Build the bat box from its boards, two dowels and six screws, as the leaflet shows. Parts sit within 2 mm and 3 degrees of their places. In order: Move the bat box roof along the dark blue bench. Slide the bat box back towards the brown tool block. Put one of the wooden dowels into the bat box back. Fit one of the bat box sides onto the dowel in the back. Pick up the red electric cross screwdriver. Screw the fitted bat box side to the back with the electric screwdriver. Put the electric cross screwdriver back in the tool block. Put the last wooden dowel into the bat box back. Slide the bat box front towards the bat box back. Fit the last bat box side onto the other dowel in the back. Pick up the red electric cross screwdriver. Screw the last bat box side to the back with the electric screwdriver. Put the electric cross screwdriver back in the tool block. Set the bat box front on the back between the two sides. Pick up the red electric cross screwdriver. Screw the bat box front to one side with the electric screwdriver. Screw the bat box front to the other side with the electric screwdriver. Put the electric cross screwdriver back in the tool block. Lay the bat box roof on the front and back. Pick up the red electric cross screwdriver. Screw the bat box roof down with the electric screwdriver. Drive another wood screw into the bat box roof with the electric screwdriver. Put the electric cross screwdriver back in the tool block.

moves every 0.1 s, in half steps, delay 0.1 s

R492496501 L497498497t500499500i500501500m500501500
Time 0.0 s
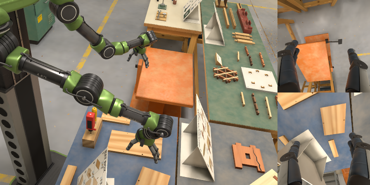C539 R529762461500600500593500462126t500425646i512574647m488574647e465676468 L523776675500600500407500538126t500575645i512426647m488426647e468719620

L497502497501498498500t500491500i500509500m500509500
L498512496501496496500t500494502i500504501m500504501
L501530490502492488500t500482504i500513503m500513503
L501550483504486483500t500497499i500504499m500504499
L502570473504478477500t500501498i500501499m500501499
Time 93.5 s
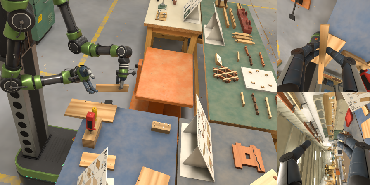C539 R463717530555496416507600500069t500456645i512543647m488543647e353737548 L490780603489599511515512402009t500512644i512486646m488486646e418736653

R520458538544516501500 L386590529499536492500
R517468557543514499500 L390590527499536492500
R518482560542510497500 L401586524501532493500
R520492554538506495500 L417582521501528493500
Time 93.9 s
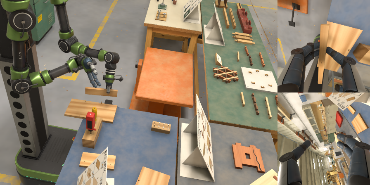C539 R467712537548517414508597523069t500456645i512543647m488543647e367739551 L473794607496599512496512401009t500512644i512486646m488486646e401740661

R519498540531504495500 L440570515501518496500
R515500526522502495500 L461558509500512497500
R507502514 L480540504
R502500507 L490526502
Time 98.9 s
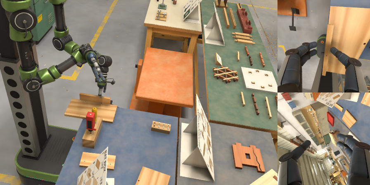C539 R470712543547528416511592537069t500456645i512543647m488543647e375740555 L466801614499599513486512402034t500526646i512475647m488475647e393740666

L501506517
L499514507
L497522503
L499526502
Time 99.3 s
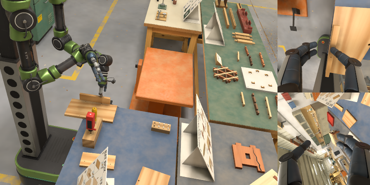C539 R470712543547528416511592537069t500456645i512543647m488543647e374740555 L466803616499599512486512402033t500525645i512475647m488475647e393740666

L497530503t500501500
L499532504
L498534506t500503501
L499538507t500504502
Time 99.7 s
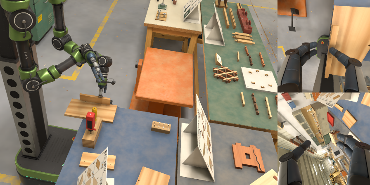C539 R469712543547528416511592537069t500456645i512543647m488543647e374740555 L466805615500599511486511402031t500523644i512475647m488475647e393740666

L499540507
L498542509t500506503
L499544510t500507504
L499544510t500509504
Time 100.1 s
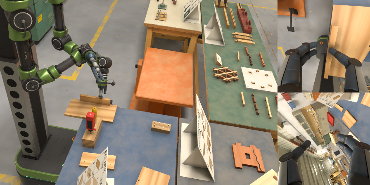C539 R469712543547528416511592537069t500456645i512543647m488543647e374740555 L466807615500600510486509401029t500521643i512475647m488475647e393740666

L499542510t500510505
L500542513t500512505
Lt500513506
Lt500515506
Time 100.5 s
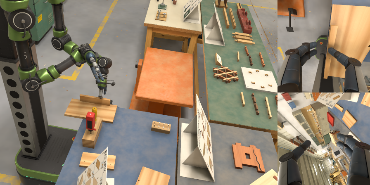C539 R468712543547528416511592537069t500456645i512543647m488543647e374740555 L466807615500600509486509401028t500520642i512475647m488475647e393740666

Lt500516507
R507502501 L504502501500500500500t500517507
Lt500519507
Lt500519506
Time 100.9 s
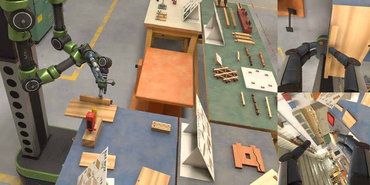C539 R469712543547528416511592537069t500456645i512543647m488543647e374740555 L466806615500600507486507401030t500522646i512475647m488475647e392740666

Lt500518504
Lt500517503
Lt500517502
L500510497t500517501
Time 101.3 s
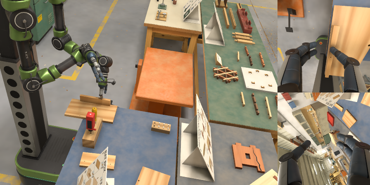C539 R469712543547528416511592537069t500456645i512543647m488543647e375740555 L467806615500600507485507401033t500525647i512475647m488475647e393740666

L500508497
L498506499
L497504500t500515500
Lt500513500
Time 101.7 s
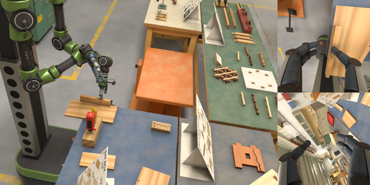C539 R470712543547528416511592537069t500456645i512543647m488543647e374740555 L467806615500600508486508401039t500531647i512475647m488475647e393740666

L496502499t500510500
L496502499t500506500
Lt500504500
Lt500502500
R499496502 Lt500508499i500493500m500493500
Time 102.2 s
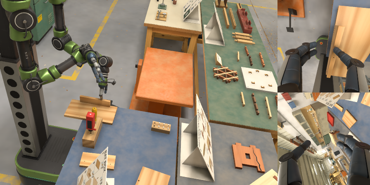C539 R470712543547528416511592537069t500456645i512543647m488543647e374740555 L467806615500600508486508401042t500534646i512475647m488475647e392740666

R506472508502498491500 L496496499t500514499i500488500m500488500
R514450514503496484500 L496490499t500514499
R514452514504496483500 L497478495498502499500t500511499
R508470509502498488500 L496468489496506499500t500496500
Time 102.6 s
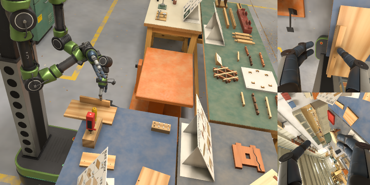C539 R472707544550527418516591539069t500456645i512543647m488543647e378740557 L467805615500600508486508401066t500547645i512464647m488464647e392740666

L494460479488514495500t500492500
L489454470484522491500t500492500
L487454460478528489500t500495500
L486456451475532486500
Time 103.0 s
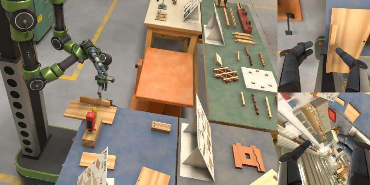C539 R472705545551526418518590539069t500456645i512543647m488543647e378740557 L466798611505600500476502403059t500539645i512463646m488464647e391740667

L486462449470536485500
L486468446469538484500
L487472444469538484500
L488476440469536484500
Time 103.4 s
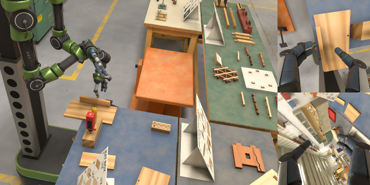C539 R472705545551526418518590539069t500456645i512543647m488543647e378740557 L464792602512598483456489411057t500538645i512463646m488463647e389740668

L491476440469536484500
L493476437466536484500
L496474436466536484500
L499472436467534483500
